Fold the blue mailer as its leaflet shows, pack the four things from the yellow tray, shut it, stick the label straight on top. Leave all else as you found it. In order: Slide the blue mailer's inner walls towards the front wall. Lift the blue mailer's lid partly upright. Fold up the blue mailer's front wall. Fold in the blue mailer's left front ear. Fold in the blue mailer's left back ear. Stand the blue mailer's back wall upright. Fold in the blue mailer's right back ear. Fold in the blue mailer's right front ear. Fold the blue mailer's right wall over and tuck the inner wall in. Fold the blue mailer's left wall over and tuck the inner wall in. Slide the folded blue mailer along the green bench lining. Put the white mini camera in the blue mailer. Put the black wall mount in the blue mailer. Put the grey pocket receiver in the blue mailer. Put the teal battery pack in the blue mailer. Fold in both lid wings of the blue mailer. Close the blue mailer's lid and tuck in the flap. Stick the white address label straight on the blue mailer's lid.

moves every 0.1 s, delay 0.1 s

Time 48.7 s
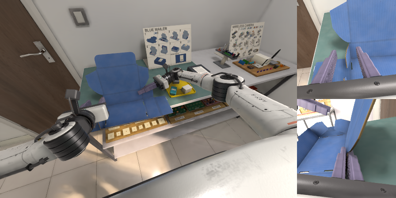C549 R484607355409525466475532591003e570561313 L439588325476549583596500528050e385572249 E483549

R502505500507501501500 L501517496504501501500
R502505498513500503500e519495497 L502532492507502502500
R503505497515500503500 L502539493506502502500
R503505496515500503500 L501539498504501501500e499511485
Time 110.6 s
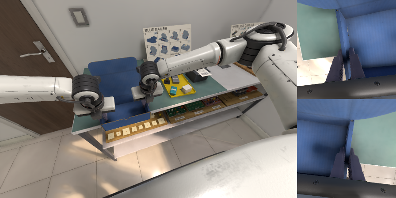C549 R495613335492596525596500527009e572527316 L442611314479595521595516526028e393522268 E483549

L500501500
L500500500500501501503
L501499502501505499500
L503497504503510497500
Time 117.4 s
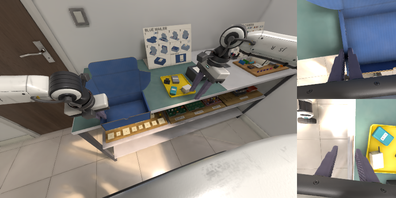C549 R562594337489599500479498598045e622531283 L443607315493597525596500527009e386520261 E483549

R528503502499482497500 L494500518
R526502501499482498500 L495500518
R516501500500489499500 L495500518
R505501500 L495500517
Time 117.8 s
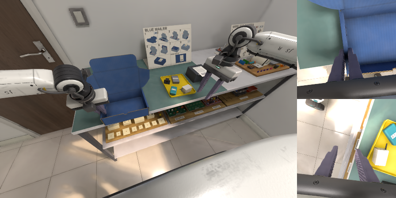C549 R573595337491600496457500590045e624532280 L441607323493597525596500526009e388521262 E483549

L496500510
R500500501 L499500503
hold
R500500500
hold
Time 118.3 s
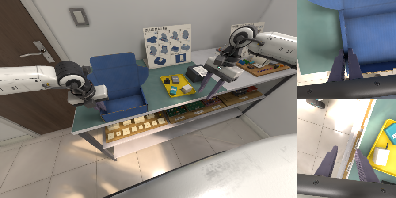C549 R573595337492600496457500590045e624532280 L440607325493597525596500527009e388522263 E483549

B509500500
B524500500
B539500500
B548500500
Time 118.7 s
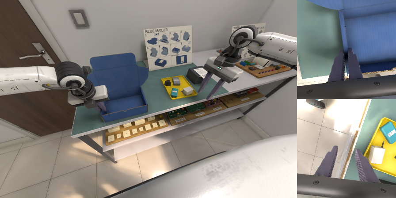C549 R573595337492600497457499590045e624532280 L440607325493596525596500527009e388522263 E483549

B551500500
B547500501
B537500501
B522500500
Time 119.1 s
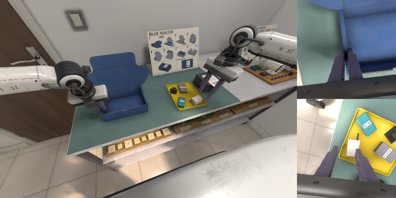C549 R573596337492600496457500590045e624532277 L440607325493597525596500527009e389521261 E483549

hold
hold
hold
hold
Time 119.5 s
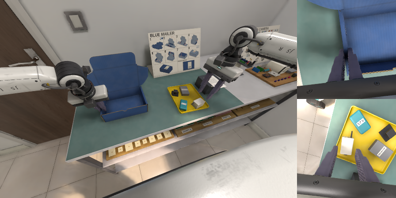C549 R573595337492600496457500590045e624532280 L440607325493597525596500527009e388522263 E483549

hold
hold
R499517501500499500500
R498534502
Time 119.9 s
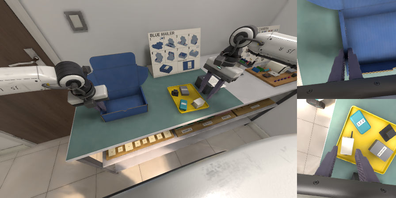C549 R573596337492600497457499590045e624532280 L440607325493597525596500527009e388522263 E483549

R498541502500499500500
R499538501500499500500
R500523501
R500507501
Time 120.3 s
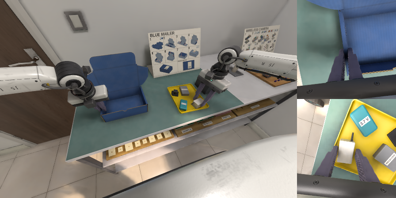C549 R572613338492600496455500589045e623535282 L440607325493597525596500527009e388522263 E483549

R498500503
R497500504
R498502503
R500503502
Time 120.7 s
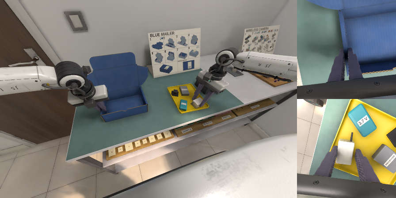C549 R571614339492600496455500589045e622535283 L440607325493597525596500527009e388522263 E483549

hold
hold
R500500500500500500486
hold
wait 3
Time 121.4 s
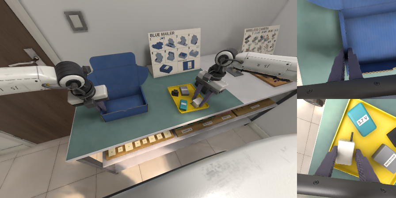C549 R572614339492600496455500589045e622535283 L440607325493597525596500527009e388522263 E483549

hold
R500499500
R500494500
R500486500
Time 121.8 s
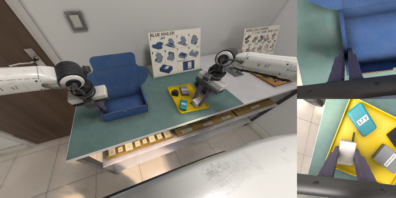C549 R571613339492600496455500589037e622535283 L440607325493597525596500527009e388522263 E483549

R500473499
R500462499
R500456500
R500459500
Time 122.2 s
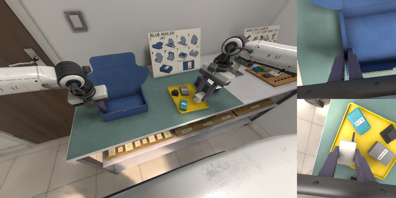C549 R572598339492600496455500589037e622533282 L440607325493597525596500527009e388522263 E483549

R499475500
hold
R500500500
hold
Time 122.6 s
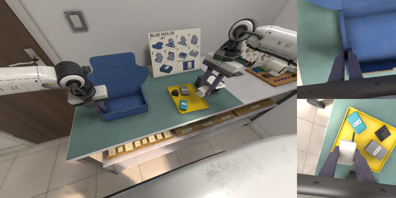C549 R571592339492600496455500589037e622531282 L440607325493597525596500527009e388522263 E483549

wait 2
R478500502500501500490e491494512 L500500500500500500521
R456499503500503500500e481489524
R448499504500503499500e476489528
R449500504500503500500e474492527
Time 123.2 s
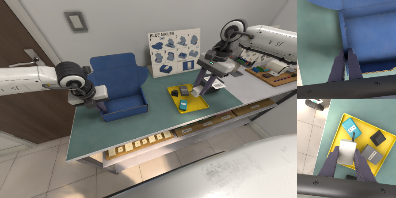C549 R559592340493600496458501591037e615528291 L440608325493597525596500527014e388522263 E483549

R449500503500503501500e472493526
R449499503500503501500
R449499504501503501500
R449500504501503500500 L500498499500501500500
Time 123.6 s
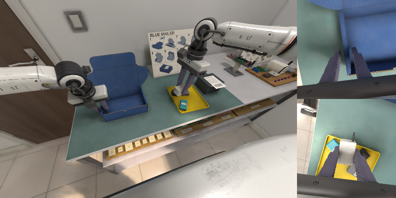C549 R537591343492600496462501592037e601525303 L440607325493597525596500527030e388521263 E483549

R449500502500503500500 L501489498499508500500
R449499500500503501500 L501479496499515500500
R450499495501503501500e464494514 L499474495499518501500
R451499489501502501500e465493511 L497474495498518501500
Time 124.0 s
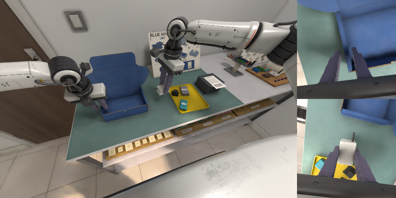C549 R514591343492600497466501594037e584523312 L440601324497597525599500512030e386518260 E483549

R452499486500502501500e463496510 L494476496498519501500
R452500485500503500500e462497508 L489479497498519501500
R452501485500503500500e460497506 L485482497498518500500
R454503486500503501500 L484485498499518500500
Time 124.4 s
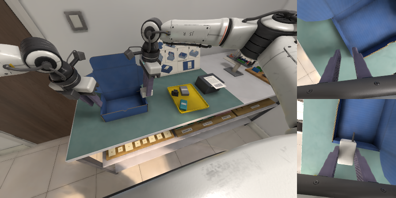C549 R492591338492600497470500595037e566521316 L437591322502597522599502483030e381516254 E483549

R464517489500502501500 L482486499499519501500
R477532493 L479486499498519501500
R489543497 L478486499498518501500
R497546499 L478487499498518501500
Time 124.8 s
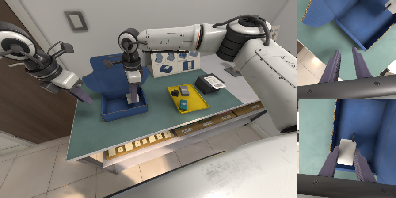C549 R479599334492600497472501596037e557525318 L429585322507598520591502459030e378517250 E483549

R500533500 L479487500498519501500
R500516500501501500500 L480487502499519501500
R501506501 L481487503499518501500
R501504500500500500500 L482488506498518501500
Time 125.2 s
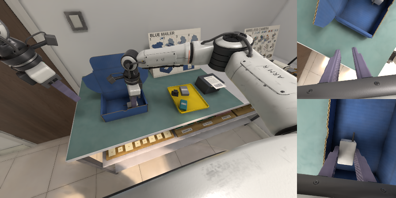C549 R478614334492600498473500596037e555532318 L419579322511598514574502433030e376518247 E483549

R500503500 L484487510498519501500
R500501500 L485487514499519501500
L486487517499518501500
L488488520499518501500
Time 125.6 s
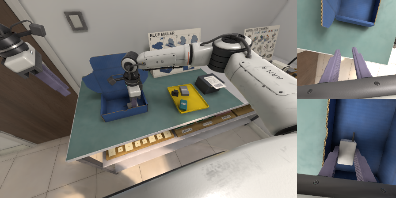C549 R478615334492600498473500596037e556533318 L412573328513599509552500415030e380517252 E483549

L489488521499519501500
R500500500500500500510 L490489520499518501500
R500500500500500500508 L494493513499510501500
L498498504500503501500
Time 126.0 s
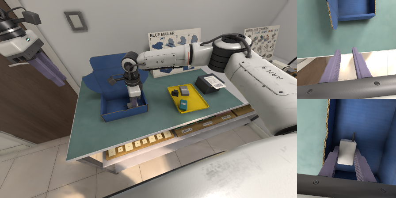C549 R478615334492600498473500596037e555533318 L408568336515599502528498404030e389516262 E483549

L499500500
R500496500
R500478500
R502458501
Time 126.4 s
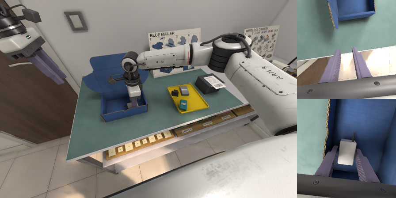C549 R478613334492600498473500596045e556531318 L407568336514599502527499404030e389516262 E483549

R511452503500502501500
R522459506499504502500e528478496
R534474511499507505500
R543489514500510506500
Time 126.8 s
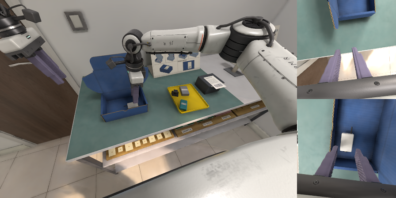C549 R485594336489599498477499597045e568522316 L407568336514599503527499404030e389516262 E483549

R548497515500511507500
R548499515499511507500
R547500516499511506500
R547501518499510506500
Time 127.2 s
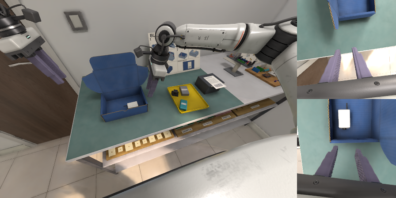C549 R506592342478597501494498600045e592526309 L407567336514599503527499404030e389516262 E483549

R546503521500510506500
R545504523500511506500
R544503525500511506500e529507479
R543504527499511507500e524506481
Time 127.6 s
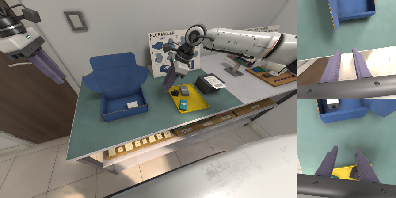C549 R526593351469595505511498599045e608530299 L407567336514599503527499404030e389516262 E483549

R543504528499511507500e519505483
R541504526500510506500 Le501498500
R525502516501506503500
hold
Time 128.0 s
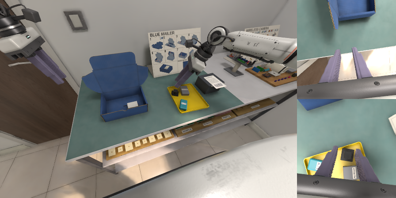C549 R545595362460591510526500597045e614532293 L407567336514599503527499404030e389515261 E483549

L499501500
hold
R500500500
hold
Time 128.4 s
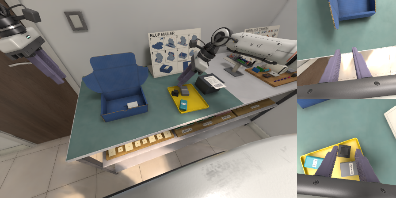C549 R545595362461591511526500597045e614532293 L407568337514599503527499404030e389515262 E483549

hold
R497516500500499500500
R496532500500498500500
R497538500499498500500
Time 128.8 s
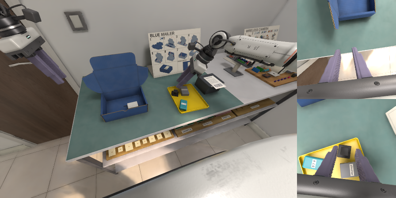C549 R544602362461591510525500597045e613534294 L407568337514599503527499404030e389515262 E483549

R498535500
R499525499
R501513500
R501505500
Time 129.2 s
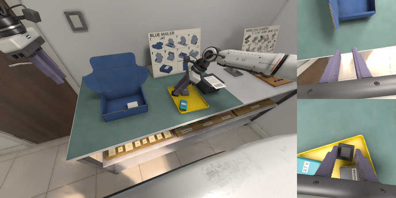C549 R544613362460591509524501597045e612537295 L407568337514599503527499404030e389515262 E483549

R500502500
hold
R500500500501500500473
hold
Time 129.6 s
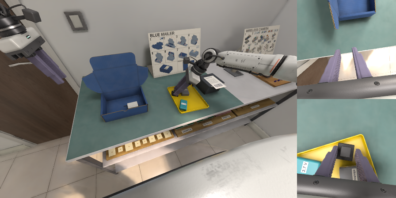C549 R544614362460591510524500597045e612537295 L407568337514599503527499404030e389515262 E483549

R500500500500500500500
hold
hold
hold
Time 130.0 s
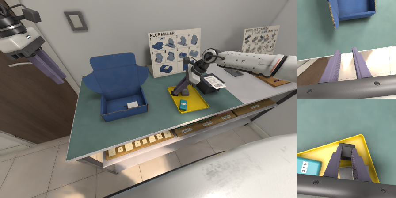C549 R544614362460591510524500597025e612537295 L407568337514599503527499404030e389515262 E483549

R500499500
R500494500
R500486500500500500504
R500473500
R500461500
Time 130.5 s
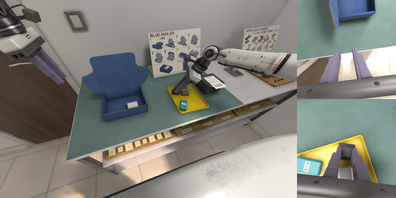C549 R544607362460591510524500597025e613536294 L407568337514599503527499404030e389515261 E483549

R500456500
R500459500
R500475500
hold
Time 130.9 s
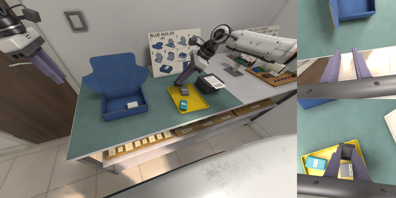C549 R544591362461591510524500597025e613532294 L407568337514599503527499404030e389515262 E483549

R499500500
hold
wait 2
R485500492500508500490
R469500484500516500500
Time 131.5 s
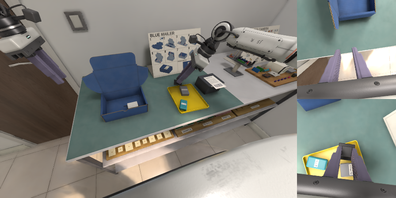C549 R544591362460591510524500597025e613532294 L407568337514599503527499404030e389515262 E483549

R462499481500519500500
R462499482500519500500e492492507
R463500482500518500500e487491511
R463499482500518501500e483493514
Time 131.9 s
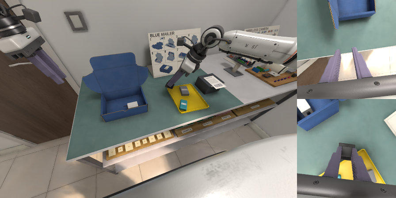C549 R529591355465592520548499588025e611530295 L407567337514599503527499404030e389515262 E483549

R462499486500519501500e476490518
R461500491499519501500
R460500497499519501500
R460500501500519501500 L500500500
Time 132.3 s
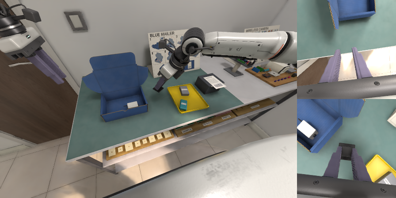C549 R509591349472591530573500568025e597524306 L407567337514599503527499404030e389515262 E483549

R460500503500519500500
R459500504500519500500
R459500503500519500500
R461503502501518501500
